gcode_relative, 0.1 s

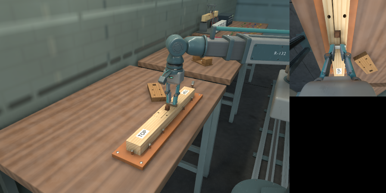R 508 322 82, 1 1 -100, 100 0 1, 16. Camera 182 1088 522, 46 -76 -46, -86 -51 0

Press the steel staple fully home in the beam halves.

G91 G1 X-0.2 Y-0.7 Z6.5 A0.0 B0.0 C0.0 S13.4
